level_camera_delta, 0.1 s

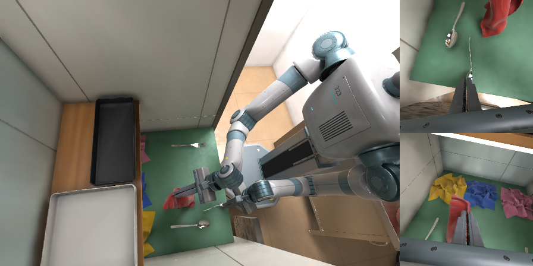R 9 859 94, -70 70 -17, -23 0 97, 4. L 252 1025 61, -37 91 -18, -43 0 90, 4. Base. Camera 1850, 11 91 40, 99 -12 0

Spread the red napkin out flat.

R513484515499502506502 L484499494499505501497
